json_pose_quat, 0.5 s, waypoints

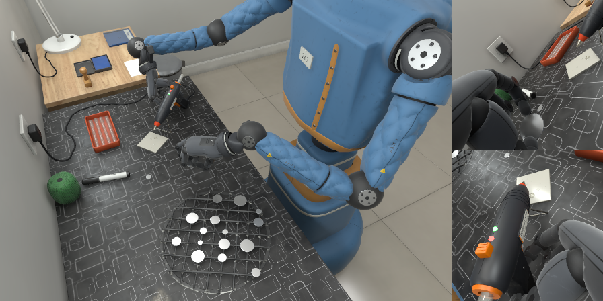R 484 -301 52, -73 45 -51, 68 44 -58, 21, tips 16 20 123, 26 71 124, 6 45 63, -14 43 57. L 555 17 71, 33 -15 -93, -74 56 -36, 16, tips 17 -23 108, 26 -67 109, 6 -45 65, -13 -42 58. Camera 724 588 749, -30 -62 -73, -90 44 0
{"right": {"position": [0.484, -0.301, 0.052], "rotation": [0.491, -0.526, -0.693, 0.047], "gripper": 0.021, "thumb": [0.016, 0.020, 0.123], "index": [0.026, 0.071, 0.124], "middle": [0.006, 0.045, 0.063], "ring": [-0.014, 0.043, 0.057]}, "left": {"position": [0.555, 0.017, 0.071], "rotation": [0.115, -0.443, 0.877, -0.145], "gripper": 0.016, "thumb": [0.017, -0.023, 0.108], "index": [0.026, -0.067, 0.109], "middle": [0.006, -0.045, 0.065], "ring": [-0.013, -0.042, 0.058]}}

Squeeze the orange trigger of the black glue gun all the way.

{"right": {"rotation": [0.490, -0.525, -0.695, 0.043], "gripper": 0.018, "thumb": [0.017, 0.016, 0.122], "index": [0.027, 0.076, 0.124], "middle": [0.006, 0.044, 0.063], "ring": [-0.014, 0.042, 0.058]}, "left": {"position": [0.556, 0.022, 0.071], "rotation": [0.113, -0.443, 0.878, -0.141], "gripper": 0.001, "thumb": [0.017, -0.025, 0.107], "index": [0.026, -0.064, 0.107]}}
